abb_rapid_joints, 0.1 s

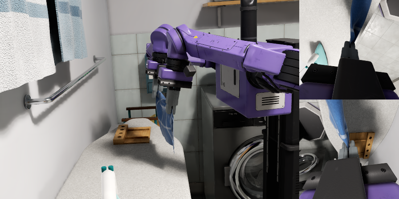R joints 95 10 106 98 -44 -134 45, 427 55 336, 19 0 -98, 98 2 19, 7. L joints 127 74 75 126 -40 -116 1, 421 278 338, 19 1 -98, -98 -2 -19, 2. Torso joints 734. Base. Camera 615 1266 612, -13 -96 -23, -99 15 -7
T_ROB_R: MoveAbsJ [95.1,9.5,106.3,97.6,-44.0,-133.9,45.4], vmax, fine, tool0;
T_ROB_R: g_MoveTo 6.5;
T_ROB_L: MoveAbsJ [127.5,74.1,74.7,125.7,-39.9,-115.9,0.5], vmax, fine, tool0;
T_ROB_L: g_MoveTo 2.3;
Set_torso [734.2];
Set_base [0.0,0.0,0.0];

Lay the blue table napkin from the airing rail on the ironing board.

T_ROB_R: MoveAbsJ [92.0,9.3,105.9,97.8,-42.8,-133.8,45.6], vmax, fine, tool0;
T_ROB_R: g_MoveTo 5.9;
T_ROB_L: MoveAbsJ [126.1,75.0,72.8,126.7,-38.6,-116.3,1.7], vmax, fine, tool0;
T_ROB_L: g_MoveTo 4.8;
